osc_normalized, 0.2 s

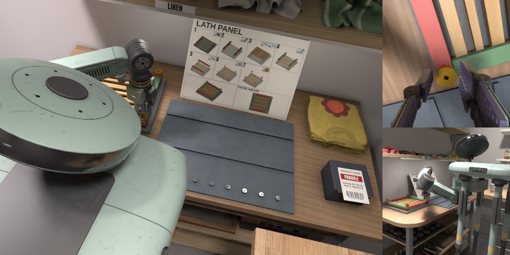R 529 55 881, 0 1 -100, 98 -20 0, 38. Base. Camera -114 -239 1682, 62 12 -77, 28 -96 8

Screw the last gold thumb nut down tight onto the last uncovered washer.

[0.000, 0.000, 0.000, 0.000, -0.002, 0.489, 0.37, 0.000, 0.000, 0.000]
